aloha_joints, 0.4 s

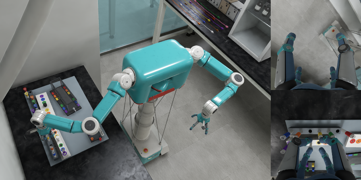R joints 43 57 127 78 112 95 -87, 3 -773 136, 0 1 -100, -71 70 1, 30, tips 0 -22 123, 21 0 123, 0 21 123, -22 0 123. L joints 68 44 -71 111 -103 88 -11, 394 144 152, 0 0 -100, 0 -100 0, 126, tips 0 73 123, 73 0 123, 0 -73 123, -73 0 123. Torso joints 500. Base. Camera 780 -725 1483, -50 37 -79, 49 86 9
[1.179, 0.773, -1.238, 1.945, -1.802, 1.529, -0.186, 1.00, 0.000, 0.073, 0.123, 0.073, 0.000, 0.123, 0.000, -0.073, 0.123, -0.073, 0.000, 0.123, 0.751, 1.002, 2.222, 1.357, 1.948, 1.652, -1.521, 0.24, 0.000, -0.022, 0.123, 0.021, 0.000, 0.123, 0.000, 0.021, 0.123, -0.022, 0.000, 0.123, 0.500, 0.000, 0.000, 0.000]

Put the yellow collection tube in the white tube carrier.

[1.179, 0.773, -1.238, 1.946, -1.802, 1.529, -0.186, 1.00, 0.000, 0.073, 0.123, 0.073, 0.000, 0.123, 0.000, -0.073, 0.123, -0.073, 0.000, 0.123, 0.696, 1.025, 2.275, 1.303, 1.962, 1.629, -1.515, 0.23, 0.000, -0.021, 0.123, 0.022, 0.000, 0.123, 0.000, 0.021, 0.123, -0.021, 0.000, 0.123, 0.501, 0.000, 0.000, 0.000]
